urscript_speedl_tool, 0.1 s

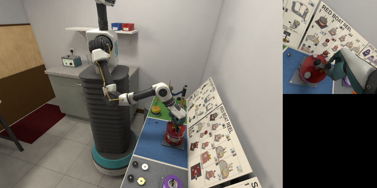R 222 539 587, 1 100 1, 89 0 -46, 9, tips 14 30 124, 16 64 125, 7 44 69, -10 40 60, -21 39 54. Base. Camera 712, 1 51 86, 100 -2 0

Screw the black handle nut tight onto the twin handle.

speedl(in_tool([0.000, 0.000, 0.000, 0.01, -0.01, 1.90]), a=5)
rq_move(255)
set_thumb([0.000, 0.000, 0.000])
set_index([0.000, 0.000, 0.000])
set_middle([0.000, 0.000, -0.014])
set_ring([0.000, 0.000, 0.000])
set_little([0.000, 0.000, 0.000])
set_base([0.000, 0.000, 0.00])
